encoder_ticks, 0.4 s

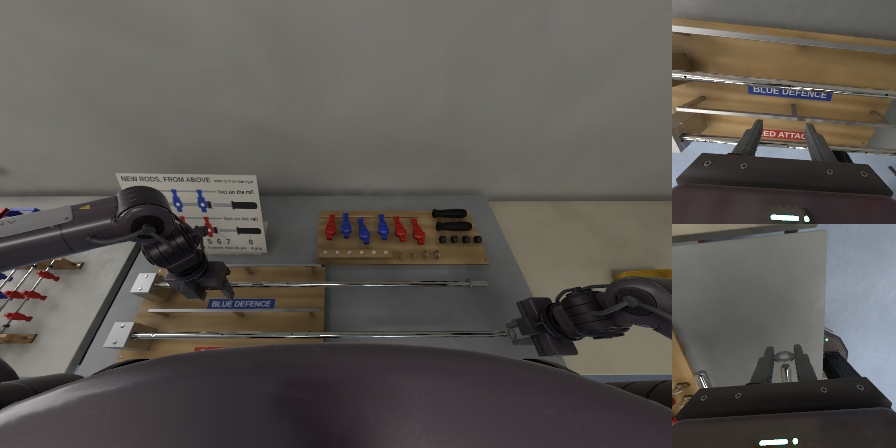R joints 87 112 -121 122 -60 -16 5, 218 -448 84, 0 0 -100, -100 0 0, 27. L joints 99 74 -122 128 -75 -6 -39, 297 297 140, -13 0 -99, 0 -100 0, 60. Torso joints 821. Base. Head 0 56. Camera 124 -1 712, 56 0 -83, 0 -100 0
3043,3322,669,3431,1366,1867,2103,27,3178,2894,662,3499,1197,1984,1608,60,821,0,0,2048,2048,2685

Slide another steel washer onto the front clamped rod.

3053,3316,658,3456,1359,1850,2131,19,3180,2895,663,3500,1195,1985,1609,60,820,0,0,2048,2048,2684
